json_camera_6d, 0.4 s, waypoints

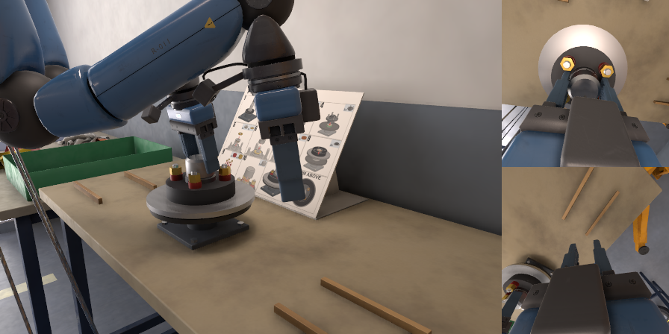R 51 23 494, 18 95 26, -6 27 -96, 31. L -97 -9 792, 18 90 39, 64 19 -74, 57. Base. Camera 341, -2 -96 -26
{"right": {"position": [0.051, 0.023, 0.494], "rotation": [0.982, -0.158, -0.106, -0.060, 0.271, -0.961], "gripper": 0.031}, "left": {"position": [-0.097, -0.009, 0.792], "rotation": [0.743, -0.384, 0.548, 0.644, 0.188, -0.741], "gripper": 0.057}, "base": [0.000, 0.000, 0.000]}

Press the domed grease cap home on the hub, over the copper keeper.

{"right": {"position": [0.052, 0.023, 0.494], "rotation": [0.982, -0.158, -0.106, -0.060, 0.271, -0.961], "gripper": 0.031}, "left": {"position": [-0.097, -0.001, 0.794], "rotation": [0.743, -0.384, 0.548, 0.644, 0.188, -0.741], "gripper": 0.047}, "base": [0.000, 0.000, 0.000]}
